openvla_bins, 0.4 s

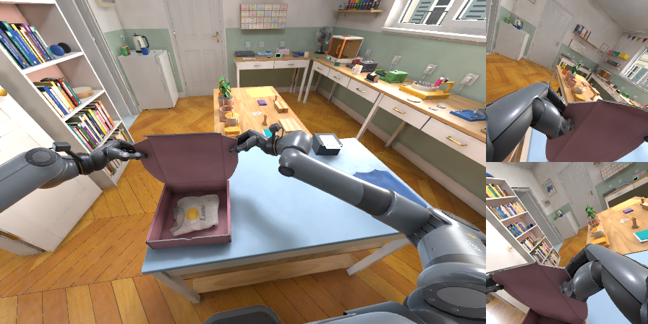R -35 -51 575, -90 38 20, -11 -65 75, 0, tips 17 37 123, 24 52 124, 6 52 125, -13 51 121. L -341 -29 555, 89 14 44, 25 66 -71, 0, tips 17 -38 123, 24 -53 125, 6 -53 125, -13 -52 121. Base. Head -9 43. Camera 579, 0 -73 -68

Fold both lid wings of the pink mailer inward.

127 120 138 131 122 123 1 128 128 128 128 128 128 128 128 128 128 128 128 129 128 130 124 135 134 0 128 128 128 128 128 128 128 128 128 128 128 128 128 128 128 128 128
